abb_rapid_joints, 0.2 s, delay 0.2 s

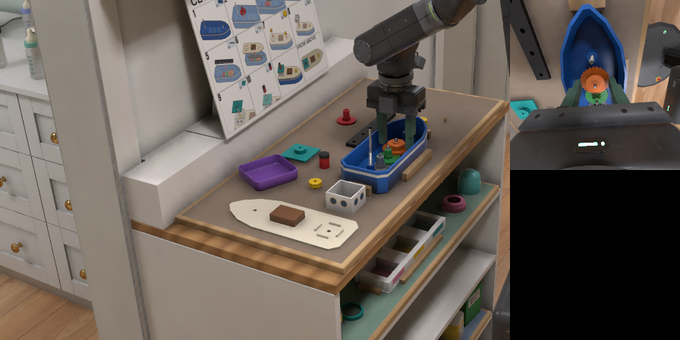R joints 22 30 93 0 57 76, 450 -226 60, 0 0 -100, -99 14 0, 49. Torso joints 366. Base. Camera -49 1303 857, 43 -77 -47, -89 -44 -8
MoveAbsJ [21.7,30.1,93.2,0.1,56.9,76.4], vmax, fine, tool0;
g_MoveTo 49.4;
Set_torso [366.4];
Set_base [0.0,0.0,0.0];

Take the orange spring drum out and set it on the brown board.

MoveAbsJ [21.7,30.2,93.6,0.1,56.0,76.5], vmax, fine, tool0;
g_MoveTo 9.4;
Set_base [0.0,0.1,0.0];
